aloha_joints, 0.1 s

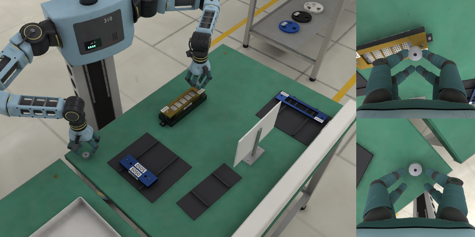R joints 64 66 -81 124 -107 83 3, 378 -235 27, 0 0 -100, -57 -82 0, 37, tips 19 -27 131, 19 26 131, -19 26 131, -19 -27 131. L joints 77 77 -81 125 -95 89 136, 385 291 101, 0 1 -100, 4 100 1, 21, tips 19 18 131, 19 -20 131, -19 -8 128, -19 8 128. Torso joints 681. Base. Camera 1260 -401 1108, -56 38 -74, 56 83 0
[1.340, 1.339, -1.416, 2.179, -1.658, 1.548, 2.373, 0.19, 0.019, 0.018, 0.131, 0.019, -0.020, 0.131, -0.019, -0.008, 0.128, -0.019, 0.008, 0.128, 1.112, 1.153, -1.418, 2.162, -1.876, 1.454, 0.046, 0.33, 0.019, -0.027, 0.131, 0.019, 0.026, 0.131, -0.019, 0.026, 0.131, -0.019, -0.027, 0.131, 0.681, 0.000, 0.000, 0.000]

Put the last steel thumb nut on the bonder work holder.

[1.341, 1.339, -1.416, 2.180, -1.658, 1.548, 2.373, 0.06, 0.019, 0.010, 0.128, 0.019, -0.007, 0.127, -0.019, -0.008, 0.127, -0.019, 0.008, 0.127, 1.091, 1.148, -1.431, 2.150, -1.904, 1.429, 0.044, 0.34, 0.019, -0.027, 0.131, 0.019, 0.027, 0.131, -0.019, 0.027, 0.131, -0.019, -0.026, 0.131, 0.682, 0.000, 0.000, 0.000]
